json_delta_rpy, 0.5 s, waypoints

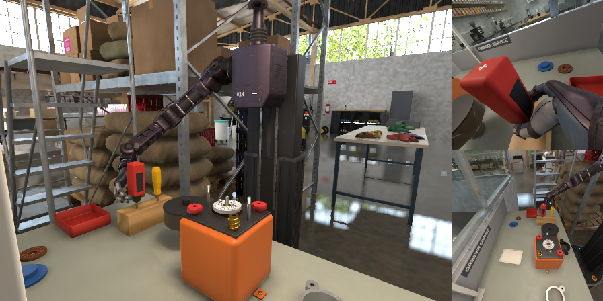R 484 -203 119, -12 82 -56, 97 -1 -23, 46, tips 13 12 105, 20 69 105, 5 72 105, -8 34 53, -17 33 49. Base. Camera 909 504 409, -78 -60 -18, -61 79 0

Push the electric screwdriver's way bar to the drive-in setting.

{"arm": {"position": {"x": -0.5, "y": -0.5, "z": 0.7}, "grip": 0.29, "thumb": {"thumb_x": 0.7, "thumb_y": 9.7, "thumb_z": -1.3}, "index": {"index_x": -0.2, "index_y": -8.2, "index_z": -0.4}, "middle": {"middle_x": 0.1, "middle_y": -8.6, "middle_z": -0.5}, "ring": {"ring_x": 0.0, "ring_y": 0.0, "ring_z": -2.0}, "little": {"little_x": 0.1, "little_y": 0.1, "little_z": -2.6}}, "base": {"forward": 0.0, "left": 0.2, "turn_left": 0.0}}
